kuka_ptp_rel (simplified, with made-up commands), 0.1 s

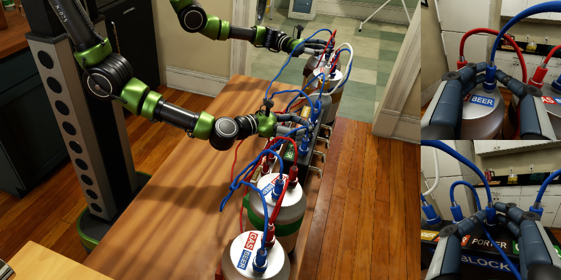R joints -10 13 60 108 -45 -26, 715 -31 200, 98 21 2, 21 -98 2, 11, tips 0 -14 142, 12 14 146, -12 14 146. L joints 35 16 61 96 -68 -14, 693 454 235, 99 14 2, 14 -99 0, 11, tips 0 14 142, 12 -14 147, -12 -14 146. Torso joints 745. Base. Camera 760 -804 747, -31 71 -63, 92 40 0

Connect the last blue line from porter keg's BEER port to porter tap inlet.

R: GRIP(0.0)
R: SET_thumb({thumb_x 0.0, thumb_y -14.0, thumb_z 8.0})
R: SET_index({index_x 0.0, index_y 14.0, index_z 6.0})
R: SET_middle({middle_x 0.0, middle_y 13.0, middle_z 6.0})
L: PTP_REL {A1 0.01, A2 -0.12, A3 0.38, A4 -0.10, A5 0.02, A6 0.27}
L: GRIP(0.0)
L: SET_thumb({thumb_x 0.0, thumb_y 8.1, thumb_z 2.1})
L: SET_index({index_x 0.0, index_y -8.0, index_z 2.0})
L: SET_middle({middle_x 0.0, middle_y -7.0, middle_z 2.0})
